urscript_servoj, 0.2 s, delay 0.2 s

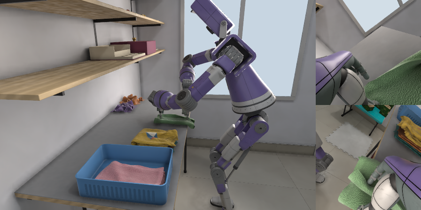R joints 97 39 -118 124 50 -43 11, 287 -43 35, -1 -21 -98, 4 98 -21, 33, tips 15 14 124, 15 81 126, 6 43 74, -10 40 66. L joints 66 22 -61 75 88 -55 -61, 475 -42 35, 0 -21 -98, 0 98 -21, 34, tips 15 -13 124, 15 -80 125, 6 -44 74, -10 -40 66. Torso joints 452. Base. Camera 184 1309 569, 22 -92 -32, -98 -22 -3
servoj([1.6925, 0.6723, -2.0602, 2.1706, 0.8760, -0.7587, 0.1964]) # right
rq_move(166) # right
set_thumb([0.015, 0.014, 0.124]) # right
set_index([0.015, 0.081, 0.126]) # right
set_middle([0.006, 0.043, 0.074]) # right
set_ring([-0.010, 0.040, 0.066]) # right
servoj([1.1537, 0.3795, -1.0629, 1.3176, 1.5440, -0.9547, -1.0714]) # left
rq_move(164) # left
set_thumb([0.015, -0.013, 0.124]) # left
set_index([0.015, -0.080, 0.125]) # left
set_middle([0.006, -0.044, 0.074]) # left
set_ring([-0.010, -0.040, 0.066]) # left
set_torso([0.452])
set_base([0.000, 0.000, 0.0000])

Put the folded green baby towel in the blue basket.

servoj([1.7217, 0.7226, -2.1036, 2.1820, 0.8871, -0.7175, 0.1607]) # right
set_thumb([0.015, 0.013, 0.124]) # right
servoj([1.1602, 0.3391, -1.0744, 1.2923, 1.5249, -0.9434, -1.0538]) # left
set_index([0.015, -0.081, 0.125]) # left
set_ring([-0.010, -0.040, 0.067]) # left
set_torso([0.454])
set_base([0.000, 0.000, 0.0001])
